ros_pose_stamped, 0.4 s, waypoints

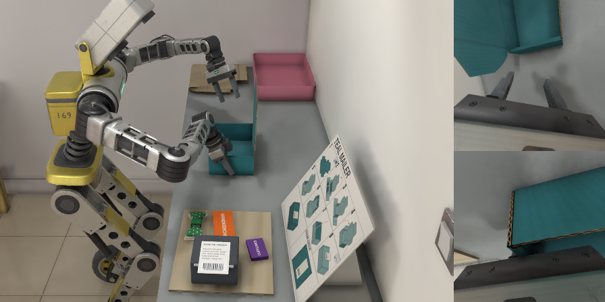R 469 -116 20, 45 -4 -89, 8 100 -1, 9. L 479 196 146, 33 -33 -88, -78 42 -46, 62. Base. Camera 380 -1558 1001, 4 85 -53, 100 -5 0
right_pose: {position: {x: 0.4686, y: -0.1164, z: 0.0197}, orientation: {x: 0.040, y: 0.972, z: -0.013, w: 0.230}}
right_gripper: {position: 0.0086}
left_pose: {position: {x: 0.4791, y: 0.1958, z: 0.1464}, orientation: {x: -0.484, y: 0.841, z: -0.234, w: 0.064}}
left_gripper: {position: 0.0619}
base: {forward: 0.0000, left: 0.0000, turn_left: 0.000}

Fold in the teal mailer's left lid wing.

right_pose: {position: {x: 0.4707, y: -0.1166, z: 0.0133}, orientation: {x: 0.042, y: 0.969, z: -0.013, w: 0.244}}
right_gripper: {position: 0.0000}
left_pose: {position: {x: 0.5159, y: 0.2168, z: 0.1611}, orientation: {x: -0.681, y: 0.662, z: -0.311, w: -0.033}}
base: {forward: 0.0001, left: 0.0000, turn_left: 0.000}
